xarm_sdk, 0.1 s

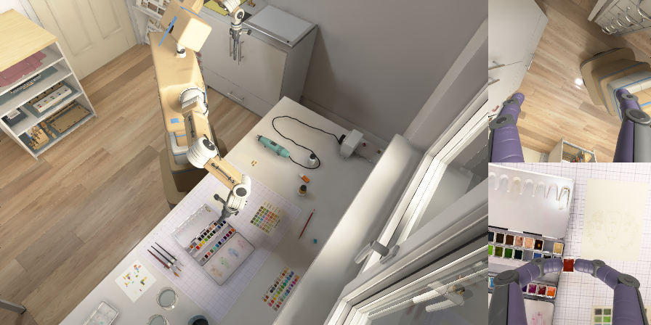R 72 -666 46, -17 20 -96, 77 63 0, 13, tips 0 -16 130, 0 13 131. L 368 290 194, 0 0 -100, -34 -94 0, 126, tips 0 75 146, 0 -74 147. Base. Camera -33 -1260 1406, 16 52 -84, 97 -26 2
right.set_servo_cartesian([71.6, -665.6, 45.7, -179.9, -15.3, 129.4])
right.set_gripper_position(84)
right.move_thumb(0.0, -16.2, 129.6)
right.move_index(0.0, 12.9, 130.5)
left.set_servo_cartesian([367.7, 289.8, 193.5, -179.8, -0.1, -20.1])
left.set_gripper_position(850)
left.move_thumb(0.0, 74.6, 146.0)
left.move_index(0.0, -74.1, 146.5)
base.move(0.0, 0.0, 0.0)

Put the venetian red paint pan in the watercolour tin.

right.set_servo_cartesian([72.4, -665.7, 45.2, -179.9, -15.3, 129.4])
right.set_gripper_position(65)
right.move_thumb(0.0, -14.9, 129.1)
right.move_index(0.0, 11.0, 129.8)
left.set_servo_cartesian([368.5, 289.7, 192.8, -179.8, -0.1, -20.0])
base.move(-36.3, -23.4, -4.3)
